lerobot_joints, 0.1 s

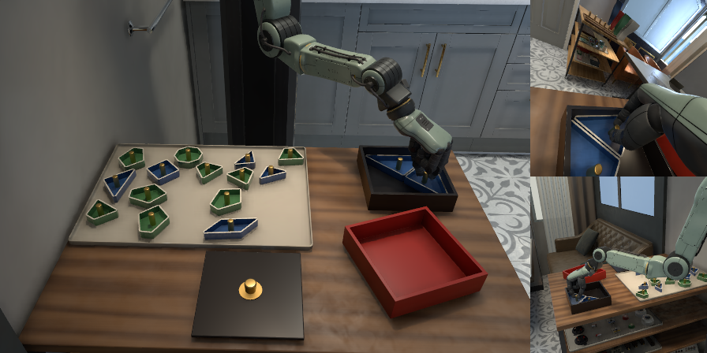R joints -50 13 85 10 -55 -12, 435 497 43, 3 10 -99, 50 86 10, 1, tips 19 42 149, 21 70 151, 8 54 76, -13 52 68. Torso joints 726. Camera 1348 238 707, -78 -12 -62, -15 99 0
{"j1.pos": -49.6, "j2.pos": 12.7, "j3.pos": 84.7, "j4.pos": 9.9, "j5.pos": -55.5, "j6.pos": -12.0, "grip.pos": 1, "thumb_x.pos": 19.1, "thumb_y.pos": 42.2, "thumb_z.pos": 148.9, "index_x.pos": 21.3, "index_y.pos": 70.1, "index_z.pos": 150.6, "middle_x.pos": 8.2, "middle_y.pos": 53.8, "middle_z.pos": 75.9, "ring_x.pos": -13.5, "ring_y.pos": 51.6, "ring_z.pos": 67.8, "t1.pos": 726.1}

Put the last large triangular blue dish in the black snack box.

{"j1.pos": -49.6, "j2.pos": 12.8, "j3.pos": 84.3, "j4.pos": 10.0, "j5.pos": -55.2, "j6.pos": -12.1, "grip.pos": 2, "thumb_x.pos": 19.1, "thumb_y.pos": 41.6, "thumb_z.pos": 148.7, "index_x.pos": 21.4, "index_y.pos": 70.9, "index_z.pos": 150.6, "middle_x.pos": 8.2, "middle_y.pos": 53.8, "middle_z.pos": 75.7, "ring_x.pos": -13.5, "ring_y.pos": 50.1, "ring_z.pos": 67.8, "t1.pos": 726.1}
